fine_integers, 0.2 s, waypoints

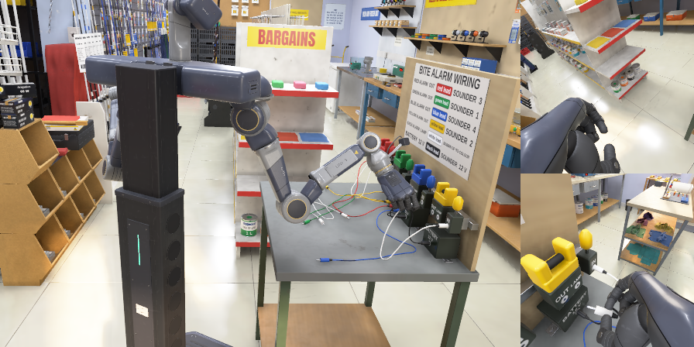R 297 -664 143, 39 -32 -86, -74 -66 -9, 0, tips 17 35 106, 19 55 108, 6 45 63, -10 43 56, -22 42 51. L 363 391 183, 4 -25 -97, -98 -17 1, 8, tips 18 -31 106, 18 -64 108, 6 -43 74, -10 -40 66, -21 -39 60. Base. Camera -1000 -768 661, 85 41 -33, 45 -89 5
29693,-66439,14304,26420,-12175,7613,25,1729,3488,10625,1946,5543,10785,632,4482,6269,-987,4340,5555,-2212,4154,5082,36287,39069,18304,22643,-19001,2920,793,1769,-3053,10636,1763,-6353,10787,627,-4338,7448,-988,-4025,6620,-2147,-3943,5981,0,0,0

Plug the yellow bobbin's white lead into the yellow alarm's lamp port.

29113,-68879,12964,25369,-13811,7422,0,1840,4465,10120,2064,4638,10272,630,4505,6334,-999,4277,5582,-2186,4152,5087,36303,39033,18311,22644,-19003,2910,827,1771,-3045,10638,1741,-6365,10791,619,-4400,7398,-993,-4003,6662,-2125,-3945,5993,-1,-2,0
